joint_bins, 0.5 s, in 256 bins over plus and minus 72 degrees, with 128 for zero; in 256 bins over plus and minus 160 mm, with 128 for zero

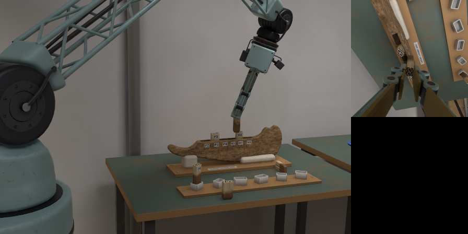R joints -32 54 65 18 72 -128, 761 578 212, -30 15 -94, -46 -89 0, 15. Torso joints 147. Base. Camera 88 -853 516, 29 93 -20, 96 -30 1

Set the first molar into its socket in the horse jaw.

123 135 110 119 147 99 1 128 128 128 128
